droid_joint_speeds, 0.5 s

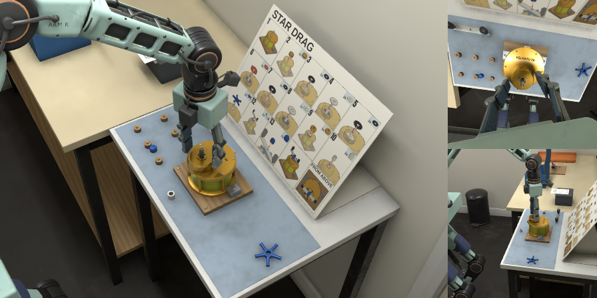R joints -15 34 -22 95 15 54 -31, 553 -2 907, 0 0 -100, 33 -95 0, 68. Torso joints 311. Base. Camera 116 -679 1857, 38 52 -76, 81 -58 1

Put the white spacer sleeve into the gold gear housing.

[-0.07, -0.23, -0.04, 0.14, -0.09, 0.08, 0.06, 0.51, 0.000, 0.000, 0.000, 0.000]
